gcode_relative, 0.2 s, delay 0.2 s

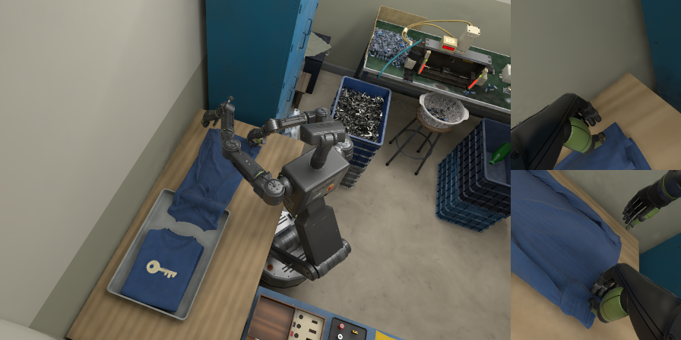R 474 -15 818, -8 -5 -100, 82 56 -9, 7, tips 16 39 122, 21 59 124, 4 63 124, -13 60 122, -28 62 109. L 708 138 876, 0 0 -100, -82 -57 0, 20, tips 15 -30 125, 21 -64 126, 4 -64 126, -13 -65 121, -28 -67 109. Base. Camera -442 823 2490, 39 -37 -84, -58 -81 9

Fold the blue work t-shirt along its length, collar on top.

T1 G91 G1 X0.7 Y-0.3 Z-0.2 A0.0 B0.0 C0.0 S0.0
T1 M100 (thumb) 0.1 6.4 -3.5
T1 M100 (index) 0.0 -4.7 -1.9
T1 M100 (middle) 0.0 -4.0 -1.1
T1 M100 (ring) 0.0 -1.6 0.0
T1 M100 (little) 0.0 -1.6 0.0
T2 G91 G1 X0.0 Y0.0 Z0.0 A0.0 B0.0 C0.0 S19.8
